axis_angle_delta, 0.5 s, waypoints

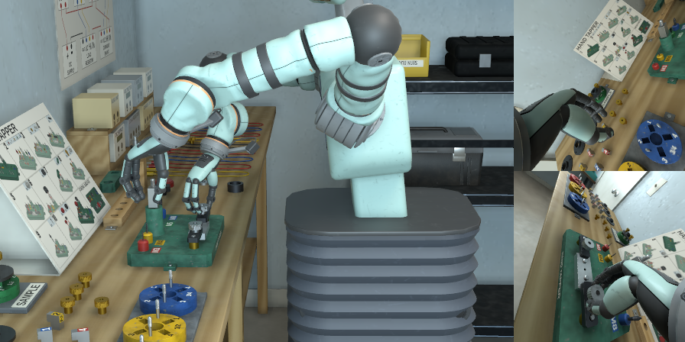R 360 36 67, -1 -1 -100, 65 76 -2, 21, tips 12 22 103, 20 56 105, 6 57 105. L 397 452 217, 0 0 -100, -94 34 0, 19, tips 13 -23 105, 20 -55 105, 5 -55 105. Base. Camera 134 1800 617, 6 -96 -26, -100 -6 -1

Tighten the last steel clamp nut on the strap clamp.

right position: 0.1 0.1 0.1; rotation: 0.00 -0.02 -1.00 54.4; gripper: 0.6; thumb: 0.3 0.9 -0.2; index: -0.1 -0.6 -0.2; middle: -0.1 -0.7 -0.2
left position: 0.0 0.0 0.0; rotation: 1.00 -0.03 -0.02 0.1; gripper: 1.9; thumb: 0.0 0.0 0.0; middle: 0.0 -0.1 0.0
base: 0.0 0.0 0.0
